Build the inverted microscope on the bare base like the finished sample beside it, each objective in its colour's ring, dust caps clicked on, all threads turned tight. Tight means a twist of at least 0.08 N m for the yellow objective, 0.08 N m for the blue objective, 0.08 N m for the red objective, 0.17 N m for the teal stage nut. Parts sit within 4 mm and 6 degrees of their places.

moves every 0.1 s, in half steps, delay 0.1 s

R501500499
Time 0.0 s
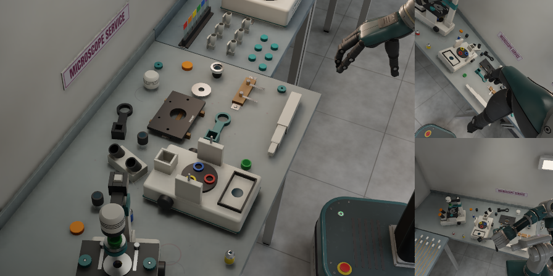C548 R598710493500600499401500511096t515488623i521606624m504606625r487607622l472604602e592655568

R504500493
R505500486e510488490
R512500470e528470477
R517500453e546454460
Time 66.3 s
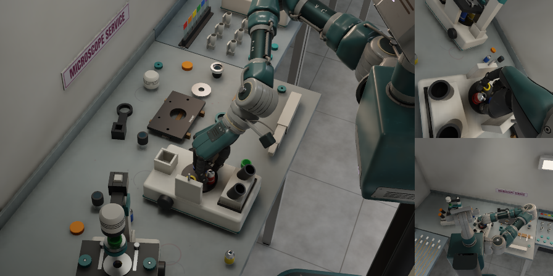C548 R515774471499600499407499464007t502531624i529562625m506545569r490542562l478540556e553704560

Rt513516497i492484494
Rt514510498i493488495
Rt513509498
Rt514511497
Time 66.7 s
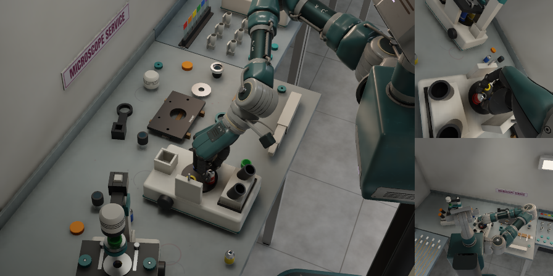C548 R515774471499600499407499464000t505537624i526557624m506545569r490542562l478540556e553704560

Rt514513496i495487494
Rt514514495
Rt515515494i495485493
Rt514516494i495484493
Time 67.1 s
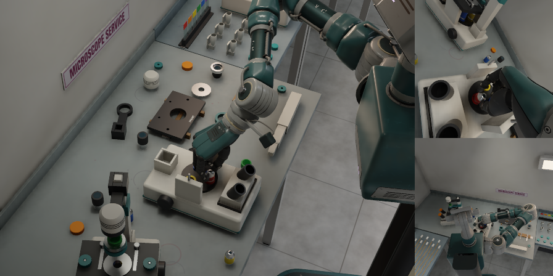C548 R515774471499600499407499464003t506534624i524559625m506545569r490542562l478540556e553704560

hold
Rt514518494
Rt509517494i501484494
Rt508508497i501493497
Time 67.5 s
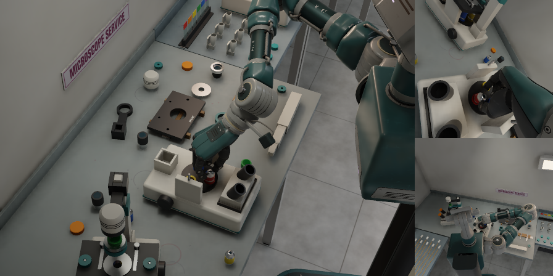C548 R515774471499600499407498464006t509532624i516561624m506545569r490542562l478540556e553704560

Rt508497500i499503500
Rt508495500i499506500
hold
Rt501497500
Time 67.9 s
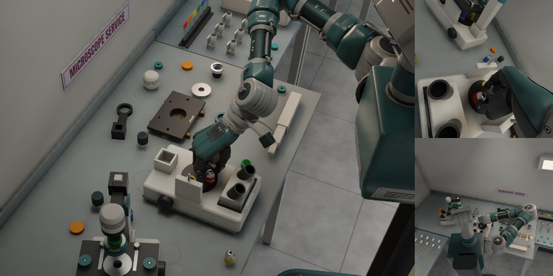C548 R515774471499600499407499464011t515529624i516565624m507545569r490542562l478540556e553704560

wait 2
Rt500501500m500500501
Rt499500501i500500501m500500502r500499503l500500502
Rr500498504
Rt499496501i500503501m500500502r500499503
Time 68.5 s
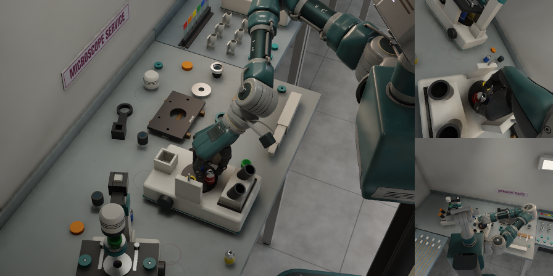C548 R515774471499600499407499464014t516527624i515567625m507545570r490541563l478540556e553704560

R503492497m500500502l501500501
R503482497t500498500i500502500l501499502
R503462497t500498500i500502500m500500501l500499501
R501446496m500499501l500499501
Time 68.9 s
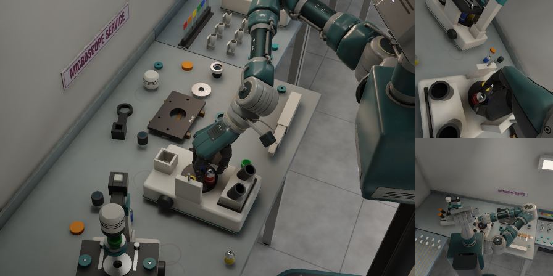C548 R515772471499600499407499464019t515523625i515570626m507544573r490540566l479540559e553703560

R504430479
R509422459m500499501e479446472
R512428437e460444449
R513444425e450452436
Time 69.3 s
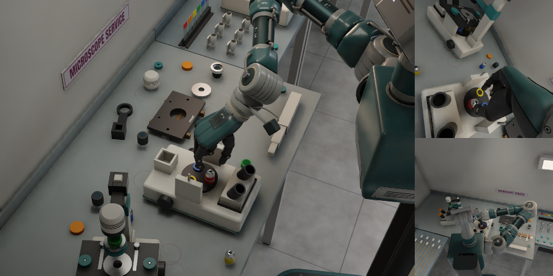C548 R516759467499600499407498464020t515522625i515571626m507543574r490540566l478539560e552695558

R513468419501500499500
R513488419
R516508422
R519524422
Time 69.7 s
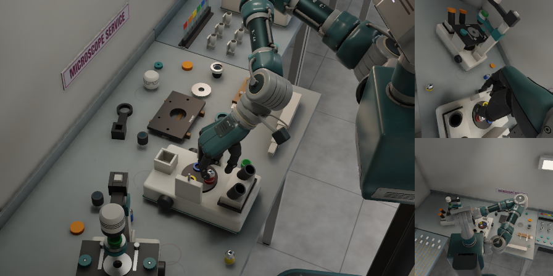C548 R518751452499600499407499464020t515522625i515571626m507543574r490540566l478539560e540688543

R523542423e449516408
R526556426e453526407
R528570433
R525580441500500500500
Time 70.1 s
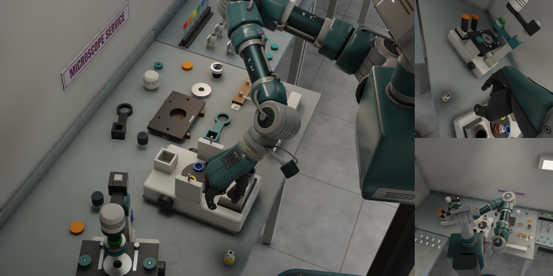C548 R522759436500600499407499464020t515522625i515572626m507543574r490540566l478539560e530691525

R520576456
R515568470
R509550484
R505532491e497522486
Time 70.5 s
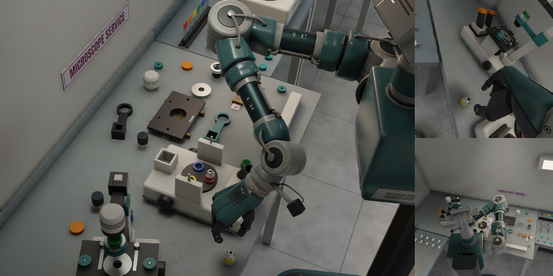C548 R526774427500600500407500464020t515522625i515572626m507543574r490540566l478539560e524702512

R503514497e500504492
hold
hold
R501500499
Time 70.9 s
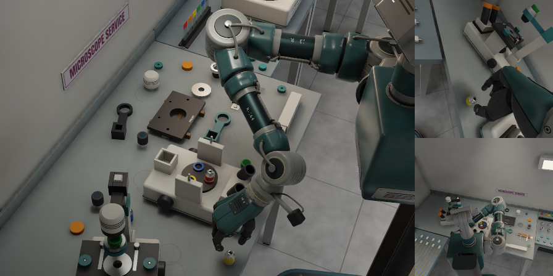C548 R526779426499600500407499464020t515522625i515572626m507543574r490540566l478539560e523705510

hold
R503508497
R503520497
R504536496501500499500
R503546494t500503500i500497500
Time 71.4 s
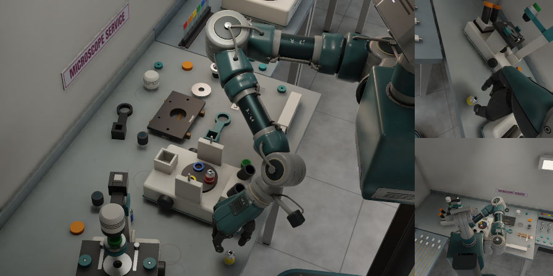C548 R527781426500600499407499464020t515522625i515572626m507543574r490540566l478539560e523706509

R501542496t500503499
R503528497t500509498i500492498m500500499r500500499l501500499
R501514499t500501500i500498500m499500500r499500500l501500500
Rt500505499i500494499m500500499r500500499l500500499
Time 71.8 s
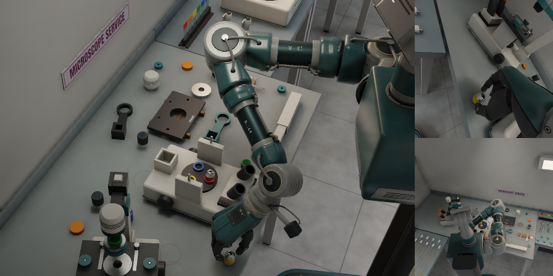C548 R527789425500600500407500464014t515526624i515567625m507543574r490540566l479539559e523712508

Rt500498501i500501501m500500501r500500501l500500501
Rt500502500i500498500m500501500l500500501
Rt501507498i501493498m500500498r500500498l500500499
Rt501515496i502485495m500500497r500500497l501500497
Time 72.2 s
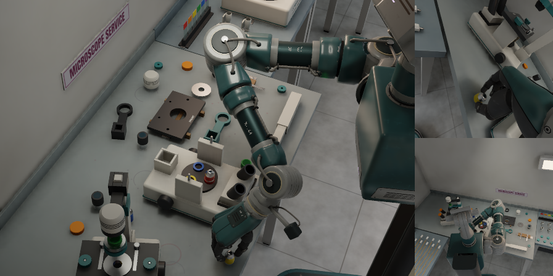C548 R527789425500600500407500464012t515528624i516565625m506543574r490540566l479539560e523713508

Rt501515496i502485495m500500497r500500497
Rm500500497r500500497l501501497
Rm500500497r500500497
Rm500500497r500500497l500500498
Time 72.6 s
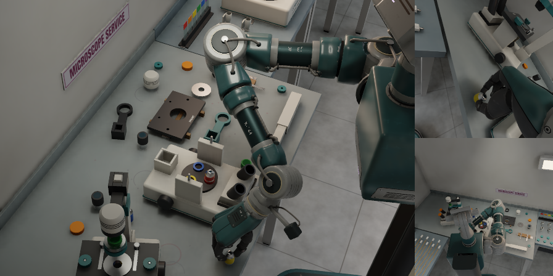C548 R527789425500600500407500464007t516531623i516562624m507544570r490540562l479539556e523713508

Rm500500497r500500497l500500498
hold
Rm500500497r500501497l500501498
R501490499e500488497
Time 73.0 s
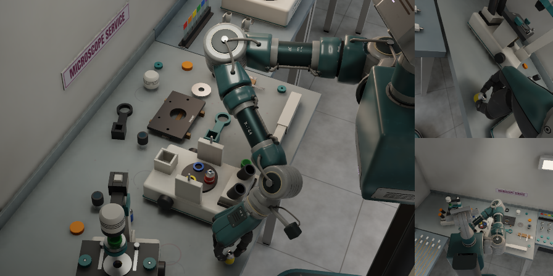C548 R527789425500600500407500464007t516531624i516562624m507544566r490540559l479540553e523713508

R503478500e500480500
R501454501501502501500m500501498r499501499l500501499e499466507
R497434509501504501500
R494414521501508501500e508438524
